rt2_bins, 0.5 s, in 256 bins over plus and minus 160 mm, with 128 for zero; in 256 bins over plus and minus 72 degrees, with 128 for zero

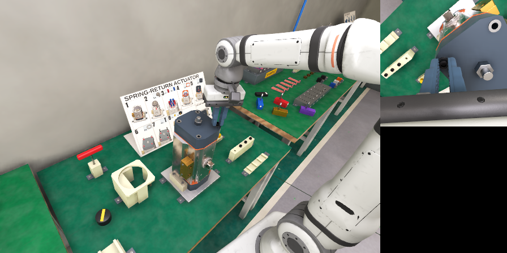R 423 11 1045, 0 0 -100, 38 92 0, 12. Base. Camera 59 390 1451, 61 -46 -65, -54 -84 8

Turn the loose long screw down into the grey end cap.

0 128 128 128 128 128 62 237 128 128 128
